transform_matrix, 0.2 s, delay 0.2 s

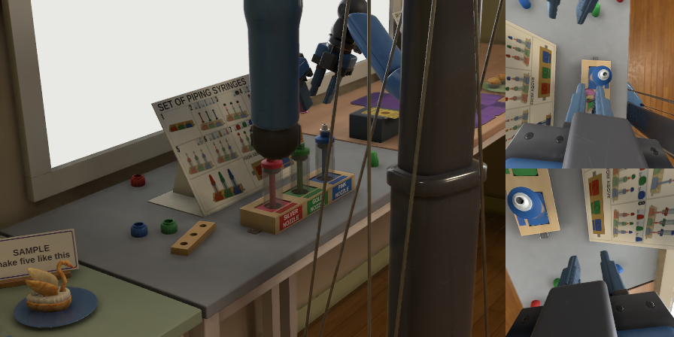R 468 -157 1077, 25 26 -93, 84 42 34, 34. L 383 -46 1092, 12 -47 -88, -97 -25 0, 16. Base. Camera -1122 954 1554, 82 -47 -33, -50 -86 -3
right matrix: -0.481 0.841 0.246 0.468 0.869 0.422 0.256 -0.157 0.112 0.337 -0.935 1.077; gripper: 0.034
left matrix: 0.218 -0.969 0.118 0.383 -0.849 -0.248 -0.467 -0.046 0.481 0.002 -0.876 1.092; gripper: 0.016
base: 0.000 0.000 0.000

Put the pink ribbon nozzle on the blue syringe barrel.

right matrix: -0.481 0.841 0.246 0.467 0.869 0.422 0.257 -0.156 0.112 0.338 -0.934 1.078
left matrix: 0.170 -0.981 0.095 0.367 -0.851 -0.195 -0.488 -0.094 0.497 0.002 -0.868 1.066; gripper: 0.000
